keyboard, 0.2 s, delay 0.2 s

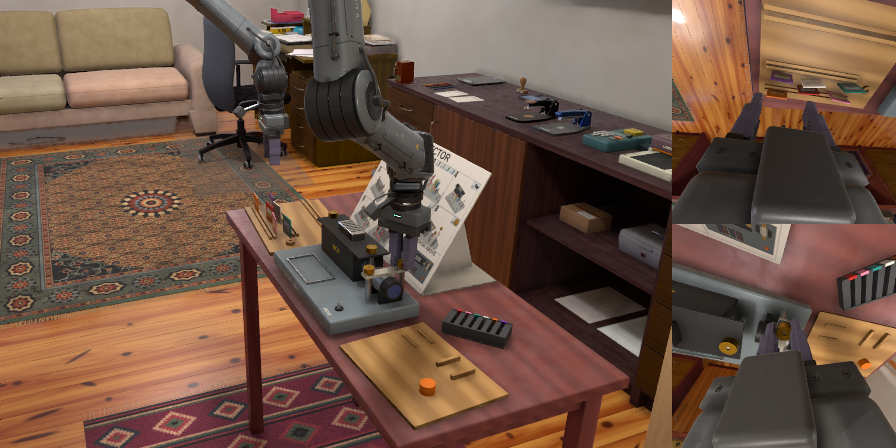R 141 608 1249, 1 100 0, 78 0 -63, 21. L -169 547 1760, 0 100 0, 29 0 -96, 59. Base. Camera 718, 0 39 92, 100 -1 0

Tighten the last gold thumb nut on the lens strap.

R> e23 x21
